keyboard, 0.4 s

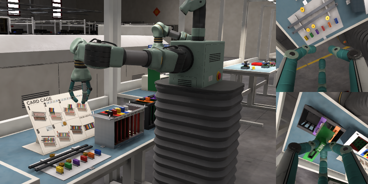R 136 215 2026, 0 100 1, -57 0 -82, 7, tips 0 -15 145, 3 9 142, -6 8 142. L -255 312 1347, 0 100 0, 56 0 83, 34, tips 0 25 147, 21 -12 147, -22 -12 147. Base. Camera 627, 0 20 98, 100 -2 0

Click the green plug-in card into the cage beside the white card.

R> a48 s81 z40
